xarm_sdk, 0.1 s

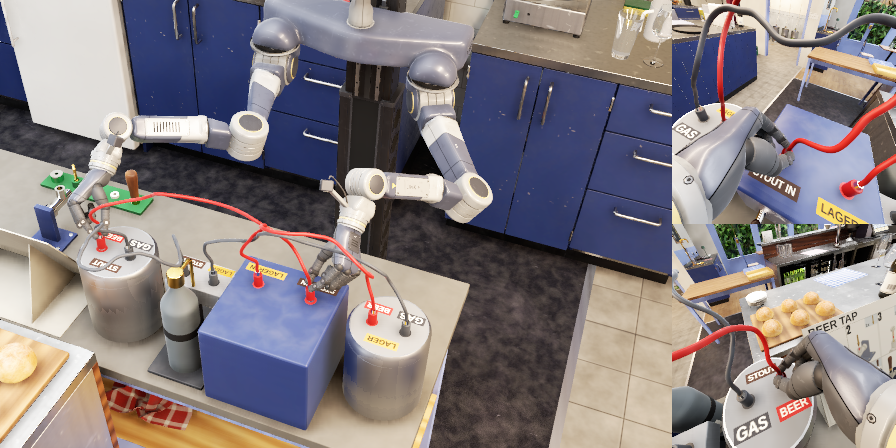R 734 -347 262, 44 54 -72, 77 -64 -1, 0, tips 15 36 124, 17 55 126, 6 43 71, -10 40 63, -21 39 57. L 705 143 266, 45 -53 -72, -76 -65 0, 0, tips 16 -35 124, 16 -55 125, 6 -44 71, -10 -40 63, -21 -39 57. Base. Camera 1795 556 1488, -70 -24 -67, -35 94 3
right.set_servo_cartesian([734.2, -347.2, 262.0, -179.5, -43.9, 50.0])
right.set_gripper_position(0)
right.move_thumb(15.3, 35.6, 124.3)
right.move_index(16.6, 55.0, 125.7)
right.move_middle(6.5, 43.3, 71.1)
right.move_ring(-10.0, 40.2, 63.0)
right.move_little(-21.2, 39.3, 56.5)
left.set_servo_cartesian([705.2, 142.9, 266.4, -179.9, -44.0, -49.6])
left.set_gripper_position(0)
left.move_thumb(15.5, -35.3, 123.8)
left.move_index(16.1, -55.2, 125.1)
left.move_middle(6.2, -43.5, 71.3)
left.move_ring(-9.8, -40.4, 63.2)
left.move_little(-21.4, -39.3, 57.2)
base.move(0.0, 0.0, 0.0)

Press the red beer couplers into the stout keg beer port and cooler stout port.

right.set_servo_cartesian([733.4, -348.4, 257.4, -179.5, -43.9, 50.0])
right.move_thumb(17.0, 57.6, 115.6)
right.move_index(20.1, 33.2, 116.0)
right.move_middle(6.5, 43.3, 68.8)
right.move_ring(-10.0, 40.2, 60.7)
right.move_little(-20.3, 40.0, 55.4)
left.set_servo_cartesian([706.9, 146.1, 261.7, -180.0, -44.0, -49.6])
left.set_gripper_position(2)
left.move_thumb(16.6, -45.3, 120.8)
left.move_index(18.1, -44.2, 121.1)
left.move_middle(6.2, -43.5, 68.9)
left.move_ring(-9.8, -40.4, 60.2)
left.move_little(-20.4, -40.3, 55.3)
base.move(0.0, -0.1, 0.0)
